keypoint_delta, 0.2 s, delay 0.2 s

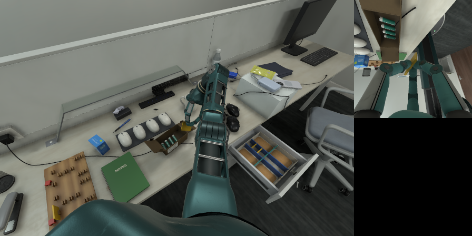R 56 536 435, -31 75 -59, 49 -41 -77, 3, tips 0 -13 153, 7 4 152, -6 4 152. Base. Head 41 49. Camera 1471, 0 76 65, 100 0 0

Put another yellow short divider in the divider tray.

R636500455481512539468518542t500514493i494490494m508488493 B500500500
